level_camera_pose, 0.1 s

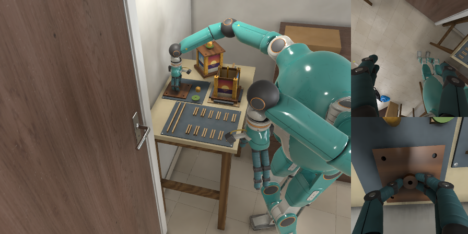R -47 1086 1488, -1 100 0, -30 -1 -95, 24, tips 0 -21 146, 12 20 147, -12 20 147. L 173 694 584, 0 100 1, -18 -1 98, 126, tips 0 75 145, 12 -74 147, -12 -74 147. Base. Camera 1111, -4 66 75, 100 5 0
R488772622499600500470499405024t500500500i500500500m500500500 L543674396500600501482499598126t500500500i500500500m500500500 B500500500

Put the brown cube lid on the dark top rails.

R488772622499600499470499405007t500522491i500483494m500483494 L543673396
